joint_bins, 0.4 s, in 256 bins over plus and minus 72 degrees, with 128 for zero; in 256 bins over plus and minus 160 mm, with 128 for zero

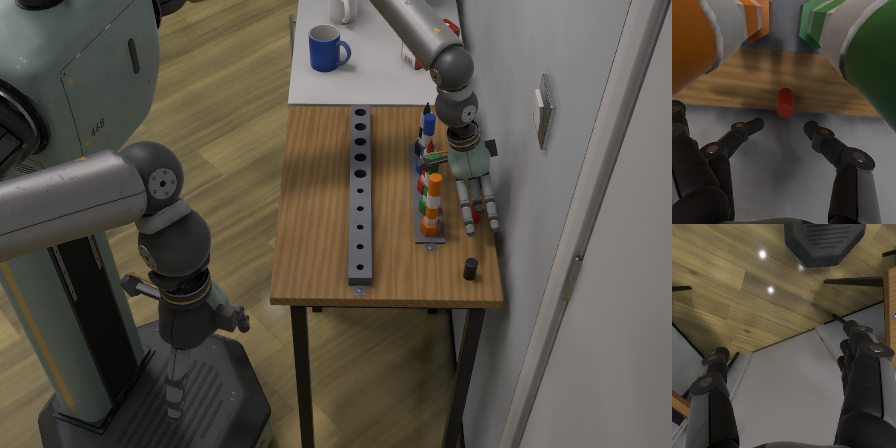R joints 139 57 -128 128 -79 22 64, 418 -300 304, 0 0 -100, 0 100 0, 126, tips 0 -75 145, 23 74 147, 0 74 147, -23 74 147. L joints 94 42 -123 79 -52 -6 57, 653 364 72, 27 10 -96, -33 94 1, 46, tips 0 32 145, 23 -102 129, 0 -31 146, -23 -102 129. Torso joints 737. Base. Camera 781 -765 1156, -25 64 -73, 94 35 -1

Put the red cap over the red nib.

128 128 128 128 128 128 128 255 128 128 128 128 128 128 128 128 128 128 128 128 127 128 128 127 130 128 127 94 128 128 128 128 128 128 128 128 128 128 128 128 128 128 128 128
